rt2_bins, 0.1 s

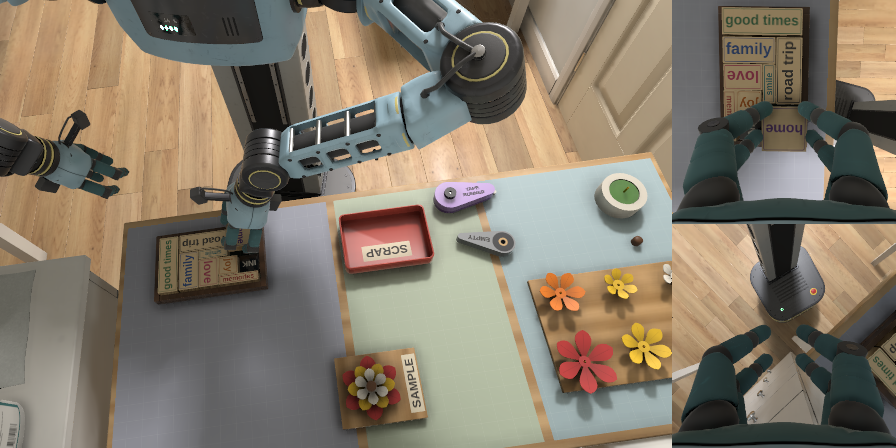R 289 -193 93, -37 21 -91, 49 87 0, 26, tips 19 -21 131, 19 21 131, -19 21 131, -19 -21 131. L 367 57 65, 10 -40 -91, -97 -25 0, 25, tips 19 22 130, 19 -19 129, -19 -32 131, -19 33 131. Base. Camera 703 312 825, -43 -9 -90, -12 99 -5

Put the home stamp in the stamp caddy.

0 128 128 128 128 128 128 196 128 128 128 128 128 128 128 128 128 128 128 128 128 128 126 130 127 129 199 128 128 128 128 128 128 128 128 128 128 128 128 128 128 128
